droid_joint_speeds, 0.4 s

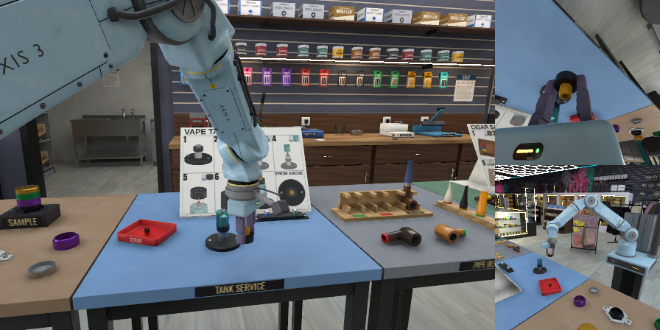R joints 45 52 13 82 -28 56 -96, 541 -363 77, 0 1 -100, -80 59 0, 31. Torso joints 585. Camera -24 -281 348, 97 -16 -20, -16 -99 1

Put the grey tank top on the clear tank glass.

[-0.11, 0.19, 0.32, -0.71, -0.45, 0.71, -1.52, 0.64, 0.000]
